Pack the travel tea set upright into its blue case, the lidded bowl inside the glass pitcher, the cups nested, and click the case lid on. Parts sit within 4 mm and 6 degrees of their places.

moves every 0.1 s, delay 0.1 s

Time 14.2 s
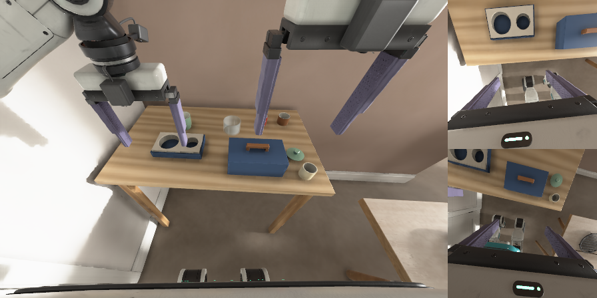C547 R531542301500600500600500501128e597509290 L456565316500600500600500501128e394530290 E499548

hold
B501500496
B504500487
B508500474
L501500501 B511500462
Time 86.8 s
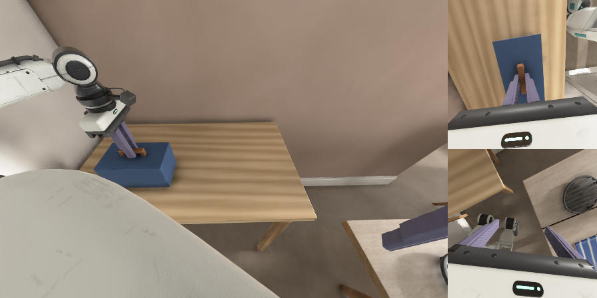C545 R581570256500600500585500447128e623518196 L422592335500600500501500400015e370530281 E531546

hold
hold
hold
L500498500
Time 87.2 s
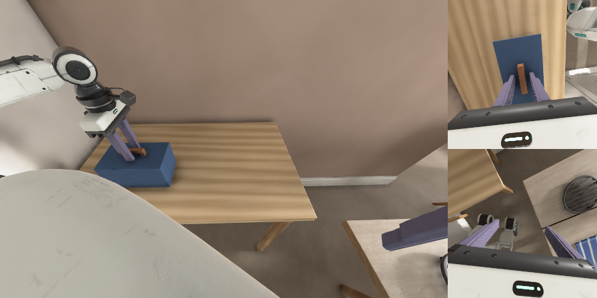C545 R581570256500600500585500447128e623518196 L422591335500600500501500400040e370530281 E531546

L500489500
L500478500
L500468500
L500463500
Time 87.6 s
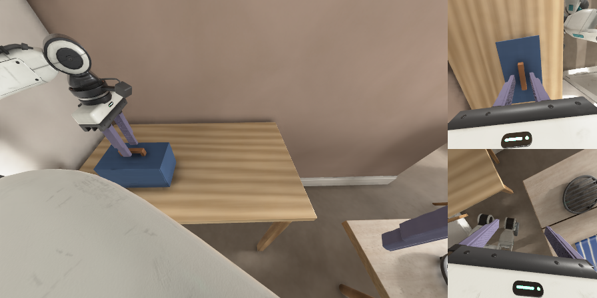C545 R581570256500600500585500447128e623518196 L422585335500600500501500400040e370530282 E531546

L500469500
L500478500
L500489500
hold
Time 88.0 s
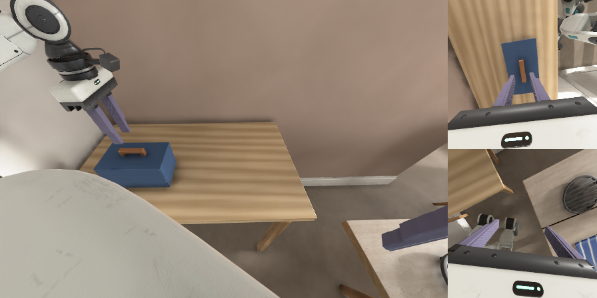C545 R581570256500600500585500447128e623518196 L422572335500600500501500400040e371531286 E531546

hold
hold
hold
hold
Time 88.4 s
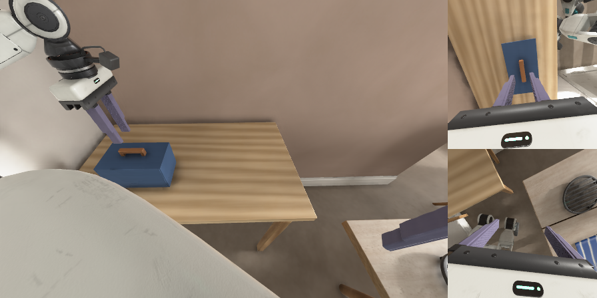C545 R581570256500600500585500447128e623518196 L422572335500600500501500400040e371531286 E531546

hold
hold
hold
hold
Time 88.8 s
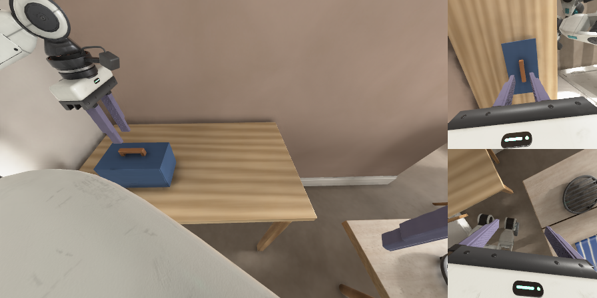C545 R581570256500600500585500447128e623518196 L422572335500600500501500400040e371531286 E531546

done
